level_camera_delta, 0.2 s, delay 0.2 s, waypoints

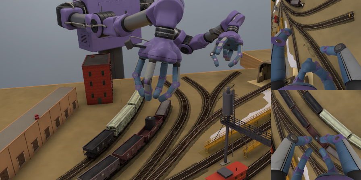R 35 318 793, -24 96 -17, 40 26 88, 43, tips 0 -31 179, 31 0 179, 0 31 179, -31 0 179. L 422 377 1296, -37 71 -60, -81 7 58, 45, tips 0 33 179, 110 0 179, 0 -32 179, 26 0 114. Camera 464, -2 35 94, 100 6 0

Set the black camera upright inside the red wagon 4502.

R502478502500500500501t500500500i500500500m500500500r500500500 L500500500500500500501t500500500m500500500r500500500
